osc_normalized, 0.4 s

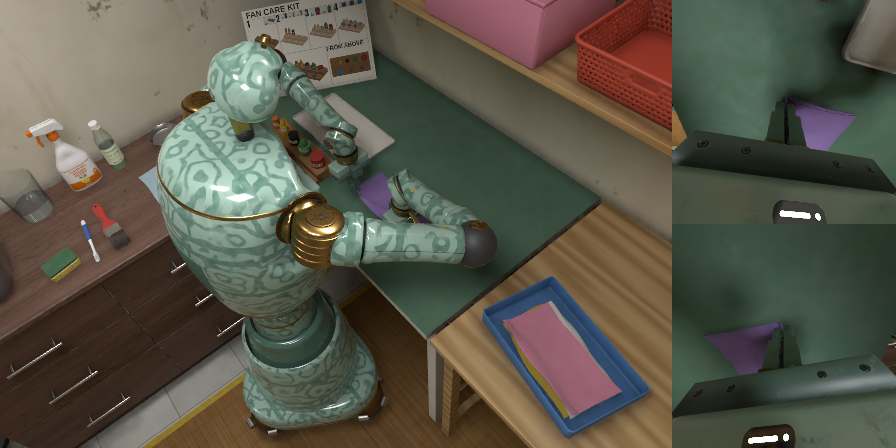R 369 -122 17, 0 9 -100, -100 0 0, 2. L 370 99 17, 0 -11 -99, 100 0 0, 2. Base. Camera -168 -833 1237, 27 56 -79, 80 -59 -14

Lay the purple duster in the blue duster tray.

[0.068, -0.006, 0.213, 0.013, -0.008, -0.021, 1.00, 0.075, -0.002, 0.215, -0.013, 0.003, -0.013, 0.97, 0.000, 0.000, 0.000]
